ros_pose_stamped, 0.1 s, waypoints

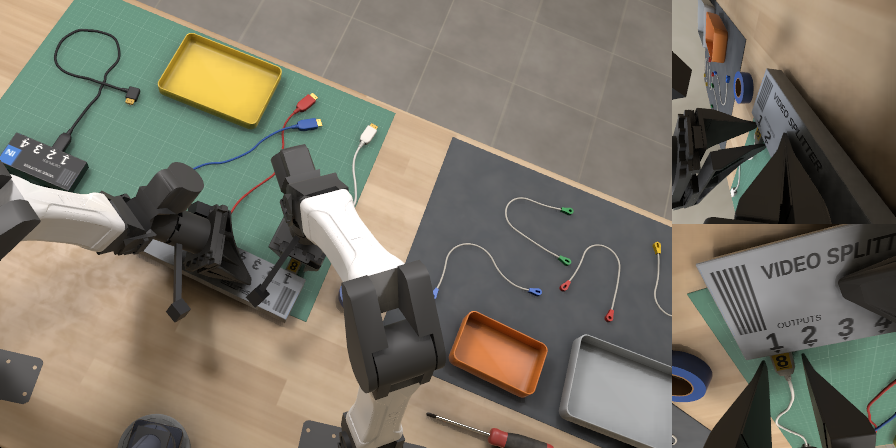R 332 -131 21, 21 -4 -98, 23 97 1, 36. L 279 -60 32, 10 -83 -55, -7 55 -84, 0. Camera -84 -133 1101, 42 -4 -91, 20 -97 14
right_pose: {position: {x: 0.3319, y: -0.1308, z: 0.0214}, orientation: {x: 0.115, y: 0.988, z: -0.009, w: 0.105}}
right_gripper: {position: 0.0359}
left_pose: {position: {x: 0.2792, y: -0.0598, z: 0.0316}, orientation: {x: -0.054, y: 0.879, z: -0.474, w: 0.026}}
left_gripper: {position: 0.0000}

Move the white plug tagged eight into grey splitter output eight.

right_pose: {position: {x: 0.3319, y: -0.1308, z: 0.0174}, orientation: {x: 0.115, y: 0.988, z: -0.011, w: 0.104}}
right_gripper: {position: 0.0146}
left_pose: {position: {x: 0.2787, y: -0.0589, z: 0.0325}, orientation: {x: -0.055, y: 0.878, z: -0.474, w: 0.029}}
